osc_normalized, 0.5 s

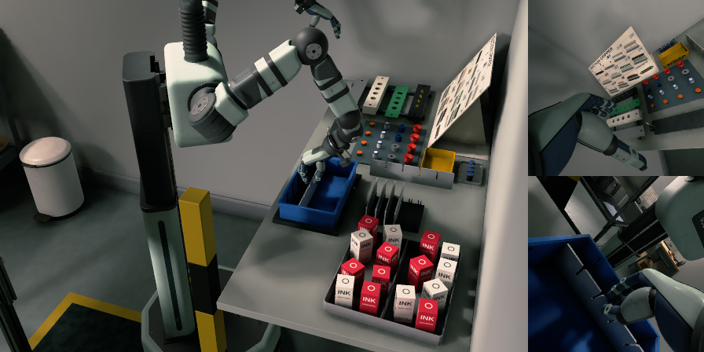R 342 -160 72, -5 1 -100, -93 36 5, 10, tips 13 28 104, 18 51 105, 4 51 105, -11 51 102. L 469 228 344, 0 0 -100, -100 0 0, 81, tips 13 10 103, 18 -89 104, 3 -89 105, -11 -90 102. Base. Camera 6 -1495 1076, 12 80 -58, 98 -17 -3

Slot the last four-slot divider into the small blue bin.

[0.157, 0.017, 0.329, -0.001, 0.002, -0.204, 0.75, 0.000, 0.000, 0.000, 0.000, 0.000, 0.000, 0.000, 0.000, 0.000, 0.000, 0.000, 0.000, -0.003, 0.003, 0.001, 0.000, 0.000, 0.000, -1.00, 0.000, 0.000, 0.000, 0.000, 0.000, 0.000, 0.000, 0.000, 0.000, 0.000, 0.000, 0.000, 0.000, 0.000, 0.000]
